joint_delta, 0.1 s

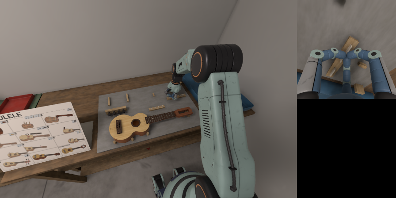R joints 13 39 86 2 46 -15, 536 -128 28, 0 0 -100, 100 0 0, 2, tips 0 -10 133, 7 5 133, -7 5 133. Torso joints 263. Base. Camera 48 190 667, 62 -16 -77, -26 -97 0

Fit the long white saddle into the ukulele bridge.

R500499500500501500498t500504497i495496496m504497496 B500500500
